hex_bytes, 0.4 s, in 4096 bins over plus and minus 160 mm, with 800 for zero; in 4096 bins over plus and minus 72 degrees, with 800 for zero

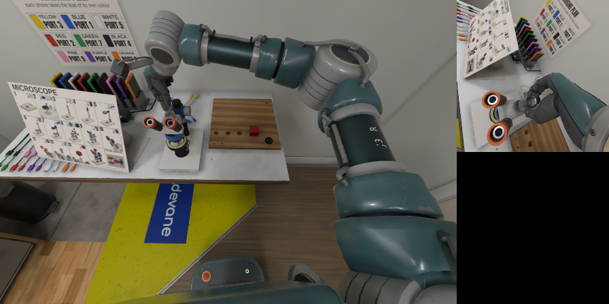R -199 342 443, 1 100 2, -67 -1 74, 24, tips 15 26 124, 24 65 126, 7 65 125, -10 43 56, -22 42 51. Base. Head -6 55. Camera 619, 0 82 58, 100 0 0

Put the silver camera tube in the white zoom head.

7FF7F982C7FB806800E88800800800800800800800800800800800800800800800800800800800800
